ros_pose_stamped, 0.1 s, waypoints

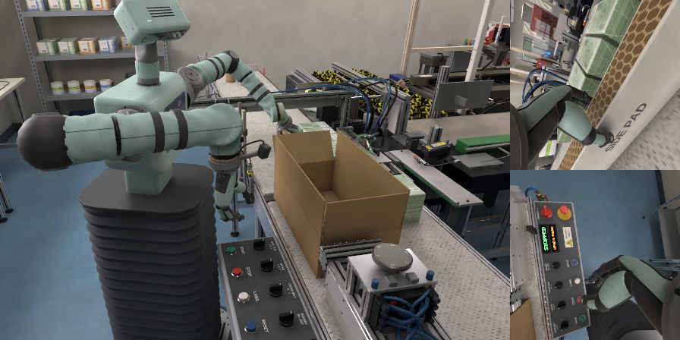R 338 -345 335, 37 53 -76, -44 -63 -65, 24, tips 12 21 104, 18 58 105, 3 58 105. L 425 568 105, -11 32 -94, -94 -34 0, 46, tips 13 -9 105, 17 -68 105, 4 -67 105. Base. Camera 450 -1024 780, -11 88 -46, 99 13 0
right_pose: {position: {x: 0.3382, y: -0.3454, z: 0.3350}, orientation: {x: -0.896, y: 0.282, z: -0.103, w: 0.328}}
right_gripper: {position: 0.0244}
right_thumb: {thumb_x: 0.0125, thumb_y: 0.0207, thumb_z: 0.1044}
right_index: {index_x: 0.0180, index_y: 0.0577, index_z: 0.1055}
right_middle: {middle_x: 0.0033, middle_y: 0.0576, middle_z: 0.1054}
left_pose: {position: {x: 0.4251, y: 0.5681, z: 0.1050}, orientation: {x: -0.806, y: 0.567, z: 0.140, w: 0.100}}
left_gripper: {position: 0.0463}
left_thumb: {thumb_x: 0.0130, thumb_y: -0.0088, thumb_z: 0.1047}
left_index: {index_x: 0.0174, index_y: -0.0684, index_z: 0.1054}
left_middle: {middle_x: 0.0038, middle_y: -0.0671, middle_z: 0.1054}
base: {forward: 0.0000, left: 0.0000, turn_left: 0.000}

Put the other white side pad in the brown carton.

right_pose: {position: {x: 0.3378, y: -0.3456, z: 0.3351}, orientation: {x: -0.896, y: 0.279, z: -0.103, w: 0.330}}
right_gripper: {position: 0.0249}
right_thumb: {thumb_x: 0.0126, thumb_y: 0.0208, thumb_z: 0.1044}
right_middle: {middle_x: 0.0038, middle_y: 0.0580, middle_z: 0.1055}
left_pose: {position: {x: 0.4252, y: 0.5679, z: 0.1044}, orientation: {x: -0.806, y: 0.567, z: 0.140, w: 0.100}}
left_gripper: {position: 0.0382}
left_thumb: {thumb_x: 0.0130, thumb_y: -0.0113, thumb_z: 0.1047}
left_index: {index_x: 0.0174, index_y: -0.0619, index_z: 0.1054}
left_middle: {middle_x: 0.0033, middle_y: -0.0634, middle_z: 0.1055}
base: {forward: 0.0002, left: 0.0004, turn_left: 0.000}
